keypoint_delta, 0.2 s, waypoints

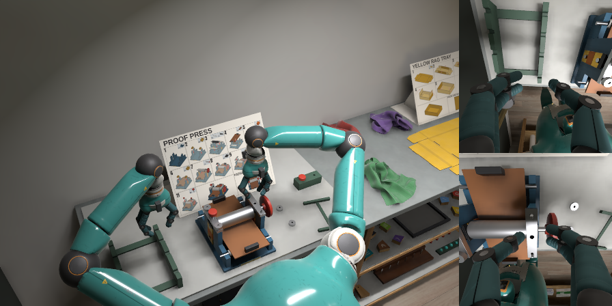R 83 1001 1029, 1 100 -2, 88 0 48, 34, tips 0 -26 146, 12 25 146, -12 25 147. L -216 956 838, 0 100 -1, 90 0 44, 42, tips 0 30 145, 12 -29 147, -12 -29 147. Base. Camera 1177, 0 63 78, 100 0 0

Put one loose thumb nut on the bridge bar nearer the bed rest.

R538484524500500495499500512t500499500i500500500m500501500 L500500500i500500500m500500500 B500500500
